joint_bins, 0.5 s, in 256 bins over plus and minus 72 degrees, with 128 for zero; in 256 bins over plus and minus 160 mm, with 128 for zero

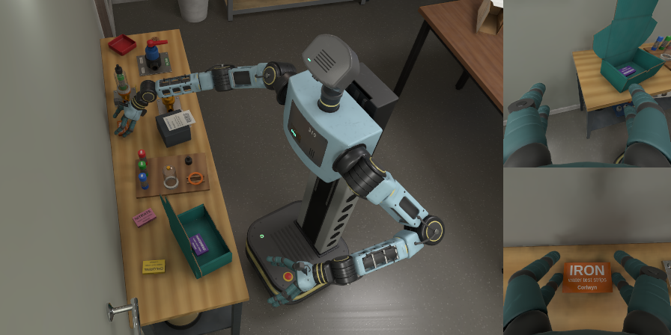R joints 26 52 -15 51 59 -41 82, 575 -620 29, 61 -18 -77, -29 -96 0, 75, tips 19 -46 132, 19 45 132, -19 45 132, -19 -45 132. L joints -49 38 34 134 84 -39 51, 407 305 162, 77 -45 -45, -50 -87 0, 112, tips 19 66 131, 19 -66 131, -19 -66 131, -19 66 131. Torso joints 720. Base. Camera 768 670 1470, -32 -48 -82, -86 50 5

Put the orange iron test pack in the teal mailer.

128 128 128 127 128 128 127 158 128 129 128 128 127 127 128 126 128 128 129 127 128 128 128 128 128 128 128 255 128 128 128 128 128 128 128 128 128 128 128 128 128 128 128 128
